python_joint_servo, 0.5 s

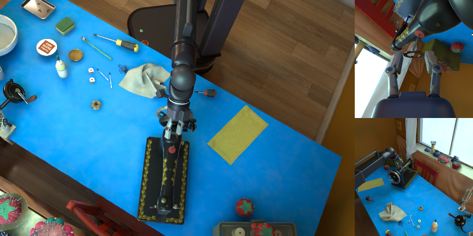R joints -72 177 180 0 -54 141, 350 904 278, 19 56 -80, -90 -23 -37, 35. Torso joints 685. Camera 564 1207 1250, -23 -33 -92, -95 26 14
arm.servo_j([-1.250, 0.177, 0.180, 0.000, -0.935, 2.463])
arm.gripper.move(0.035)
torso.move(0.685)

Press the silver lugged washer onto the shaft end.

arm.servo_j([-1.268, 0.152, 0.155, -0.127, -0.842, 1.827])
arm.gripper.move(0.029)
